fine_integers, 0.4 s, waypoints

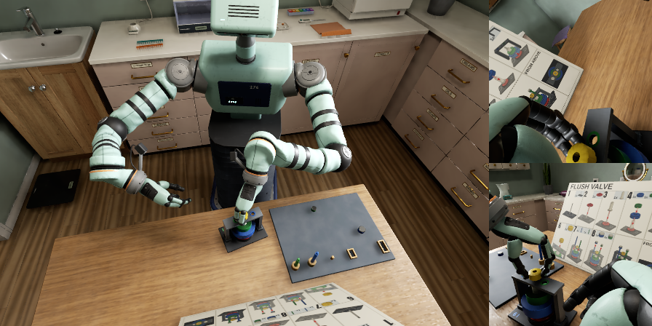R 558 -142 168, -45 59 -67, 80 61 0, 18, tips 12 18 104, 13 60 105, 5 37 63. L 583 23 120, 0 0 -100, -96 26 0, 19, tips 13 -23 104, 20 -55 105, 6 -54 105. Base. Camera 939 42 772, -64 -3 -77, -6 100 1
55810,-14166,16783,-10424,-21110,-4673,1768,1247,1808,10397,1297,6010,10497,512,3663,6256,58263,2333,11967,-19039,24972,-57,1880,1302,-2306,10403,2016,-5471,10516,571,-5422,10467,0,0,0

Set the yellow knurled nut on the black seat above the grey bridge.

58252,-11063,13734,-10898,-20402,-5195,2108,1247,1608,10397,1297,6310,10497,507,3699,6169,58290,2355,11808,-16699,26668,64,390,1367,-3438,10079,1905,-4810,10334,548,-4885,10282,3,-10,0
